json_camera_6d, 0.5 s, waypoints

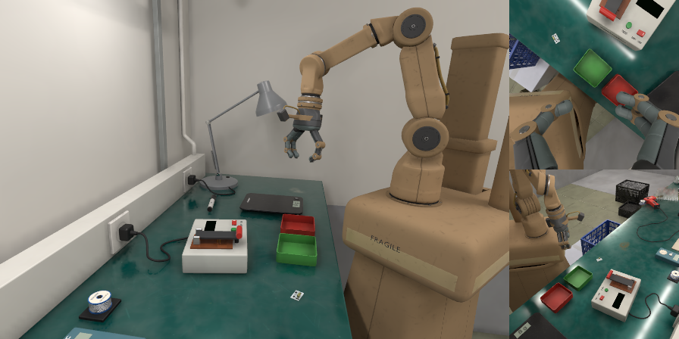R 119 -25 780, -11 98 14, -56 -18 81, 52, tips 0 -33 110, 10 33 111, -10 33 111. Camera 422, 3 -97 -25
{"arm": {"position": [0.119, -0.025, 0.780], "rotation": [-0.819, -0.014, -0.574, -0.563, -0.180, 0.807], "gripper": 0.052, "thumb": [0.000, -0.033, 0.110], "index": [0.010, 0.033, 0.111], "middle": [-0.010, 0.033, 0.111]}}

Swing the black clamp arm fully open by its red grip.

{"arm": {"position": [0.021, 0.107, 0.763], "rotation": [-0.929, -0.292, -0.226, -0.065, -0.472, 0.879], "gripper": 0.052, "thumb": [0.000, -0.034, 0.111], "index": [0.010, 0.033, 0.111], "middle": [-0.010, 0.033, 0.111]}}
